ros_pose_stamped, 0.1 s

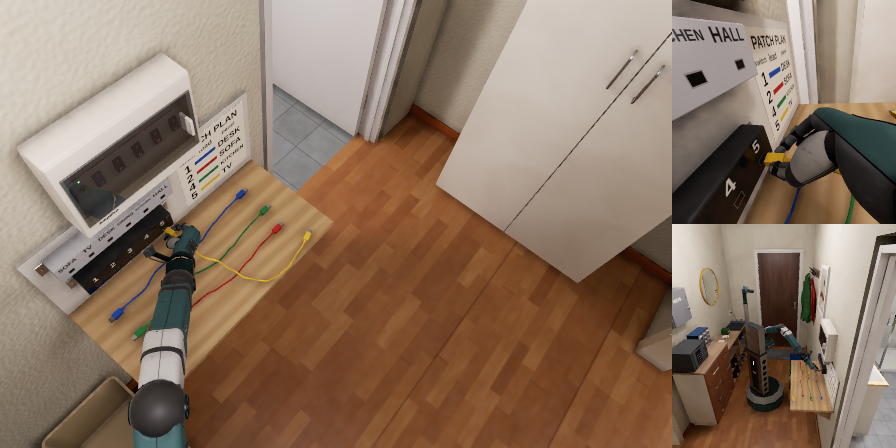R 18 -806 115, 49 -62 -62, -79 -61 -2, 2, tips 15 35 124, 19 60 125, 7 45 62. Base. Camera -137 -113 1373, -20 -45 -87, -97 23 11
pose: {position: {x: 0.0184, y: -0.8062, z: 0.1151}, orientation: {x: 0.805, y: -0.400, z: 0.397, w: 0.185}}
gripper: {position: 0.0019}
thumb: {thumb_x: 0.0153, thumb_y: 0.0354, thumb_z: 0.1235}
index: {index_x: 0.0188, index_y: 0.0598, index_z: 0.1254}
middle: {middle_x: 0.0065, middle_y: 0.0449, middle_z: 0.0621}
base: {forward: 0.0000, left: 0.0000, turn_left: 0.000}

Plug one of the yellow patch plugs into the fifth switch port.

pose: {position: {x: 0.0211, y: -0.8072, z: 0.1153}, orientation: {x: 0.806, y: -0.398, z: 0.398, w: 0.186}}
gripper: {position: 0.0000}
thumb: {thumb_x: 0.0185, thumb_y: 0.0597, thumb_z: 0.1136}
index: {index_x: 0.0204, index_y: 0.0333, index_z: 0.1129}
middle: {middle_x: 0.0065, middle_y: 0.0450, middle_z: 0.0621}
base: {forward: 0.0001, left: 0.0000, turn_left: 0.000}
